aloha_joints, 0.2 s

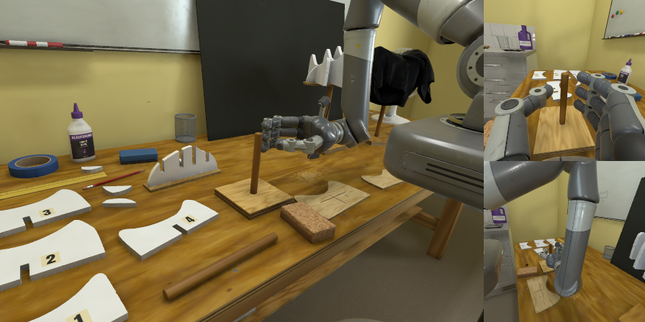R joints 15 55 -5 132 43 113 -134, 413 160 150, 14 99 0, 99 -14 0, 41, tips 0 -33 176, 30 31 178, 0 31 178, -30 31 178. Torso joints 731. Camera -52 648 359, 71 -59 -37, -62 -78 6
[0.258, 0.964, -0.085, 2.298, 0.752, 1.976, -2.347, 0.27, 0.000, -0.033, 0.176, 0.030, 0.031, 0.178, 0.000, 0.031, 0.178, -0.030, 0.031, 0.178, 0.731]

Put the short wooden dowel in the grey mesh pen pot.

[0.219, 0.980, -0.086, 2.294, 0.787, 1.982, -2.359, 0.27, 0.000, -0.034, 0.176, 0.030, 0.032, 0.179, 0.000, 0.032, 0.179, -0.030, 0.032, 0.179, 0.732]
